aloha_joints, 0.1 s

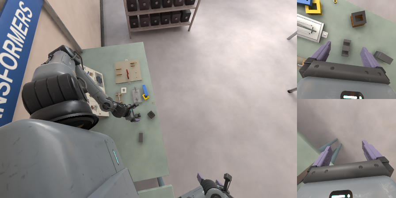R joints -4 -7 5 106 59 -94 72, 398 -280 142, 18 15 -97, 68 -73 1, 94. L joints -12 67 -69 120 20 -44 -122, 199 280 74, 39 -6 -92, -16 -99 0, 94. Torso joints 617. Base. Head 62 69. Camera 186 49 924, 17 32 -93, 88 -47 0
[-0.205, 1.166, -1.197, 2.090, 0.352, -0.763, -2.129, 1.00, -0.074, -0.116, 0.086, 1.850, 1.034, -1.634, 1.257, 1.00, 0.617, 0.000, 0.000, 0.000, 1.084, 1.199]

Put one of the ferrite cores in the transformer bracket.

[-0.201, 1.155, -1.195, 2.080, 0.338, -0.770, -2.124, 0.57, -0.073, -0.117, 0.087, 1.849, 1.033, -1.634, 1.256, 1.00, 0.617, 0.000, 0.000, 0.000, 1.082, 1.199]
